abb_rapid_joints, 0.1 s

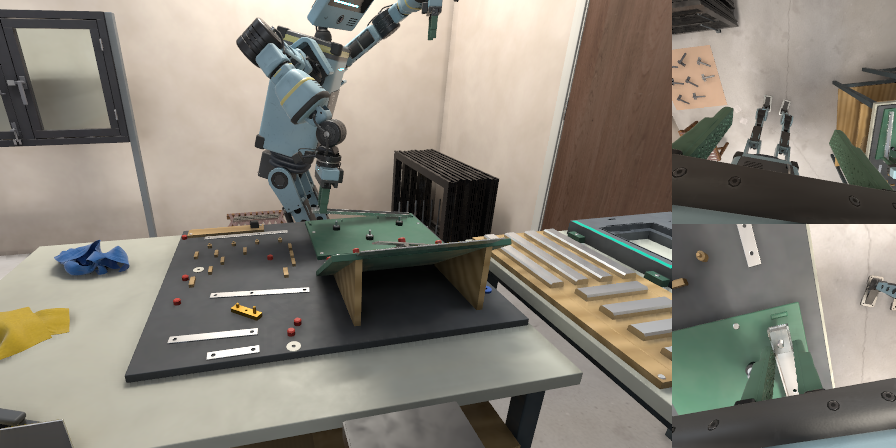R joints 49 112 -81 104 96 -49 153, 161 -654 77, -13 -5 -99, -33 94 0, 21. L joints 142 0 -87 46 -64 116 -126, 483 16 556, 0 0 -100, 0 -100 0, 110. Torso joints 481. Base. Camera 344 -1675 445, -13 92 -38, 99 14 0
T_ROB_R: MoveAbsJ [48.7,111.6,-80.5,103.6,96.4,-49.4,153.0], vmax, fine, tool0;
T_ROB_R: g_MoveTo 21.4;
T_ROB_L: MoveAbsJ [141.9,-0.4,-87.0,46.4,-63.7,115.5,-126.0], vmax, fine, tool0;
T_ROB_L: g_MoveTo 110.0;
Set_torso [481.4];
Set_base [0.0,0.0,0.0];

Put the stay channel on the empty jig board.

T_ROB_R: MoveAbsJ [48.9,111.8,-81.4,103.6,96.8,-47.8,152.5], vmax, fine, tool0;
T_ROB_R: g_MoveTo 11.8;
Set_base [0.2,-0.1,0.0];
